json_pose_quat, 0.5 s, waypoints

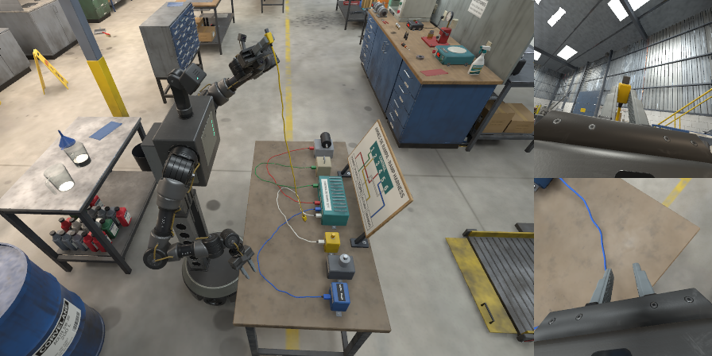R 342 -438 941, 43 -33 -84, -62 -79 0, 35. L 415 -72 1838, 55 -48 68, -66 -75 0, 19. Base. Camera 480 -1025 2163, -6 70 -71, 100 6 -2
{"right": {"position": [0.342, -0.438, 0.941], "rotation": [0.090, 0.907, -0.315, 0.266], "gripper": 0.035}, "left": {"position": [0.415, -0.072, 1.838], "rotation": [0.324, 0.374, -0.140, 0.858], "gripper": 0.019}, "base": [0.000, 0.000, 0.000]}

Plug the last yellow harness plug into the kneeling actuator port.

{"right": {"position": [0.344, -0.439, 0.940], "rotation": [0.090, 0.907, -0.315, 0.265]}, "left": {"position": [0.420, -0.073, 1.837], "rotation": [0.324, 0.375, -0.140, 0.857], "gripper": 0.000}}
